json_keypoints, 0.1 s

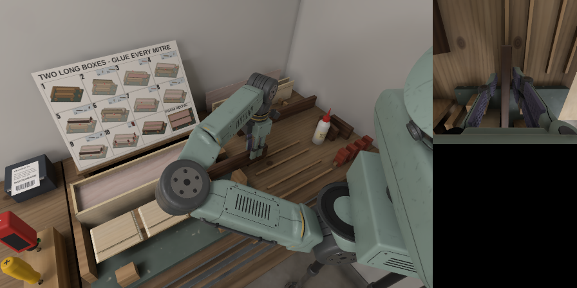R 452 -283 80, 1 1 -100, -70 71 0, 30. Base. Camera 414 300 693, 19 -67 -71, -96 -27 -1
{"arm": {"points": [451.0, -284.1, 200.1, 469.3, -300.9, 80.1, 434.5, -265.4, 80.2]}, "base": [0.0, 0.0, 0.000]}

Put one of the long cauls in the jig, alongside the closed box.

{"arm": {"points": [412.8, -321.0, 201.1, 431.1, -338.9, 81.3, 396.0, -303.6, 81.0]}, "base": [-0.1, -0.1, 0.000]}
